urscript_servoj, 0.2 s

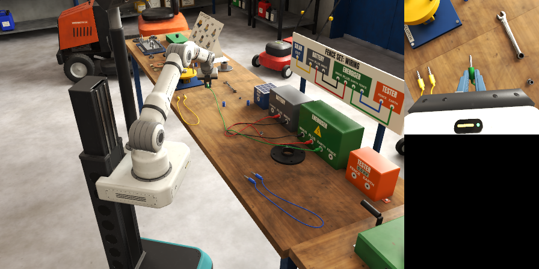R joints -85 56 61 13 40 -29, 94 790 924, -11 41 -90, 96 27 0, 13. Torso joints 495. Base. Camera 608 -1095 1801, -24 82 -53, 96 26 -5
servoj([-1.4868, 0.9742, 1.0605, 0.2291, 0.7020, -0.4975])
rq_move(225)
set_torso([0.495])
set_base([0.000, 0.000, 0.0000])

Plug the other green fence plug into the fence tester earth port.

servoj([-1.5206, 0.8027, 1.2734, 0.1771, 0.6442, -0.3716])
rq_move(254)
